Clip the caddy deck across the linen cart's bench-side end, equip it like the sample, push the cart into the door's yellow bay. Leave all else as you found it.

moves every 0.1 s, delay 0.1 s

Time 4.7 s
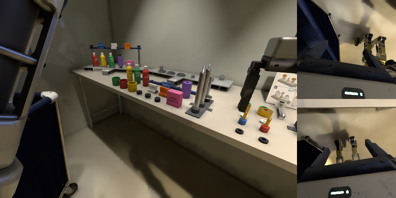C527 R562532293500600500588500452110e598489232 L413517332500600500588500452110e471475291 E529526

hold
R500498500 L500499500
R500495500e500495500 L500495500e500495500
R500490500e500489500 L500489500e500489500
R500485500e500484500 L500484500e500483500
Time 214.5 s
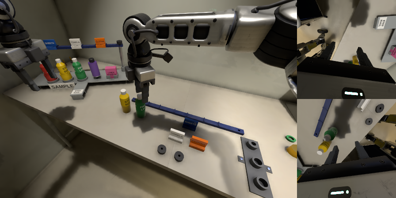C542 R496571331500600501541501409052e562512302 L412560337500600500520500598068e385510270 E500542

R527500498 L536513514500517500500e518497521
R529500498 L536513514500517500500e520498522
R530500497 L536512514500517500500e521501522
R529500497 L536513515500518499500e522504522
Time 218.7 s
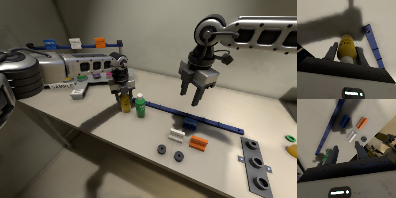C542 R537571328500600500541501409052e598514289 L470605360499600500593501537052e430531303 E500542

L500500500500500500496
L500500500500500500496
hold
L500500500500500500496
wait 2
R498500501500500500516 L500497500500500500506
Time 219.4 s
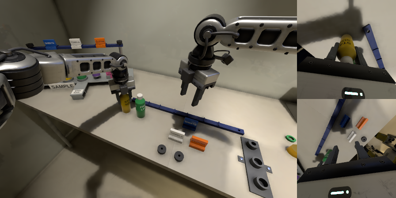C542 R537571328500600500541501409052e598514289 L470605360500600500593500537046e430531303 E500542

R493501504 L499491499
R485503508e485497509 L493487495e489487497
R476506512500501500500 L483486488
R468507516 L471490480
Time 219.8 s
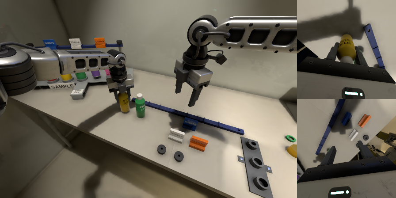C542 R532572330500600500541500409068e595513291 L468601358499600500593501537046e428529303 E500542

R462508519500501500500 L462496474
R459509521500501500500 L457500470
R458509521500501500500 L456501468
R458509521501501500500 L456501468
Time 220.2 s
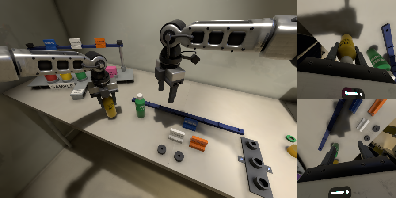C543 R515576339500600499539500408068e579515299 L451600347500600501593500537046e410524295 E500542

R458509522501501500500 L456501469
R461509521 L458501470e465496467
R465508518500501500500 L461502472
R473505514 L469501478
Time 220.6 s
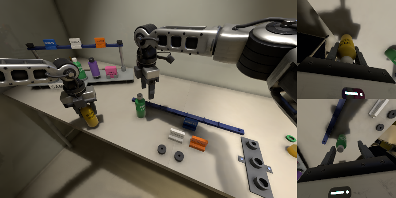C543 R498579348500600499538499408068e557519304 L433600333500600500593500537046e392522281 E500542

R483503509 L479500486
R492502506 L489500492
hold
hold
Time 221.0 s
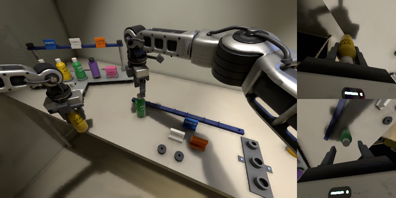C542 R491581351500600499538499407068e544523303 L424601327500600500593500537046e384523272 E500542

R500500500
L500499500
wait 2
R500504500500501500500
R500510500
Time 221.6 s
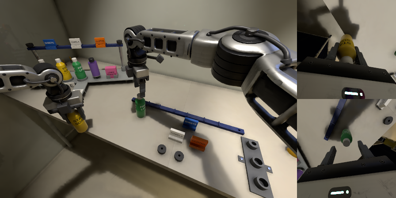C542 R491581351500600500537500407068e544523303 L424601327500600500593500537046e384523272 E500542

R500519500
R500527500
R500533500
R500533500
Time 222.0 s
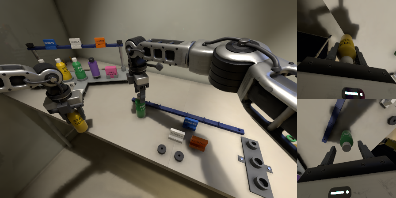C542 R491590352500600500537499407068e544527303 L424601327500600500593500537046e384523272 E500542

R500529500
R500523500
R500517500
R500511500
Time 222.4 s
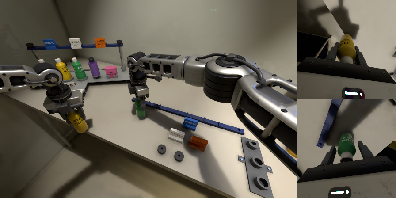C542 R491602351500600500537500407068e543534303 L424601327500600500593500537046e384523272 E500542

R500506500
R500501500
hold
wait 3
R500500500501500500496
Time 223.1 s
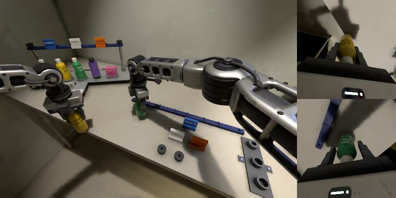C542 R491605351500600500537500407068e542535303 L424601327500600500593500537046e384523272 E500542

hold
R500500500500500500496
hold
R500500499500500500496
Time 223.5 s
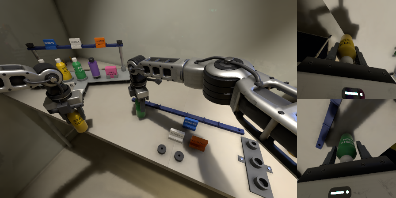C542 R491604352500600500537500407060e543535303 L424601327500600500593500537046e384523272 E500542

hold
R500500500500500500496
R500500501
R500500500500500500496
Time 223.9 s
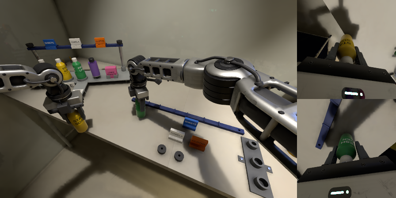C542 R491605351500600500537500407052e543535303 L424601327500600500593500537046e384523272 E500542

hold
R500500500500500500496
hold
R500500500500500500496
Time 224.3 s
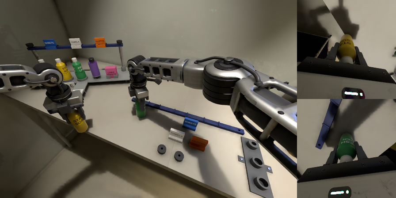C542 R491605351500600500537500407046e542535303 L424601327500600500593500537046e384523272 E500542

hold
R500496500500500500496 L502497500500499500500
R501490500 L505492500500498500500
R506481496 L511484500500495500500
R514472490e527476504 L518475501500492500500e502495502
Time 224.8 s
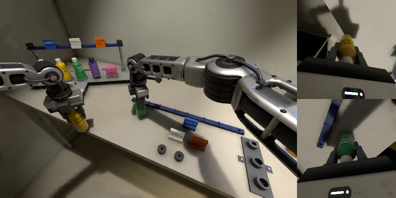C543 R491602351500600500537500407046e543534303 L426598327500600500592500539046e384523272 E500542

R523465485 L524467501500490500500e508486508
R530463480 L528462501500489500500e512480511
R533462477 L530459501500488500500e514479511
R534463476 L529459501500487500500e515481511
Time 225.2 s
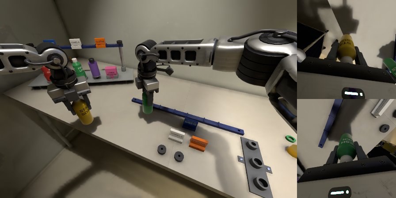C542 R502588344500600501537501407046e558523304 L437584328500600500585500553046e388518275 E500542

R534463476 L529458501500487500500e516479510
R534462477 L529459501500488499500e518478510
R533464478 L528461501500489499500
R531466479 L525465501500489500500
